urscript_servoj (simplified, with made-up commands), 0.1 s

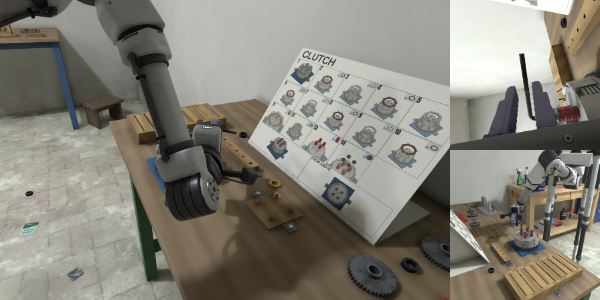R joints 19 114 140 119 -43 -115 -64, 678 -282 124, 98 20 0, 0 0 -100, 20. Torso joints 612. Base. Camera 171 -459 392, 83 25 -51, 31 -95 5
servoj([0.3345, 1.9927, 2.4428, 2.0690, -0.7548, -2.0094, -1.1089])
rq_move(210)
set_torso([0.612])
set_base([0.000, 0.000, 0.0000])

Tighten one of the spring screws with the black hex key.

servoj([0.3366, 1.9915, 2.4358, 2.0744, -0.7613, -2.0157, -1.1088])
